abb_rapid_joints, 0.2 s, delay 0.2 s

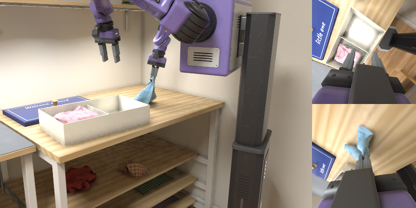R joints 139 7 -11 115 43 -20 19, 476 -313 148, 20 10 -98, -86 -45 -22, 5. L joints 128 32 54 105 -33 -70 -17, 475 71 295, 0 -24 -97, -100 2 0, 50. Torso joints 832. Base. Camera -259 1114 455, 43 -86 -27, -89 -45 1
T_ROB_R: MoveAbsJ [139.1,6.5,-11.4,114.9,43.0,-20.0,18.9], vmax, fine, tool0;
T_ROB_R: g_MoveTo 5.1;
T_ROB_L: MoveAbsJ [128.2,32.0,54.1,105.3,-33.2,-69.7,-17.5], vmax, fine, tool0;
T_ROB_L: g_MoveTo 50.5;
Set_torso [832.3];
Set_base [0.0,0.0,0.0];

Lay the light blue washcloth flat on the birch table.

T_ROB_R: MoveAbsJ [136.5,10.5,-12.0,119.5,40.7,-13.4,13.7], vmax, fine, tool0;
T_ROB_R: g_MoveTo 0.0;
T_ROB_L: MoveAbsJ [128.2,32.1,54.0,105.2,-33.2,-69.8,-17.5], vmax, fine, tool0;
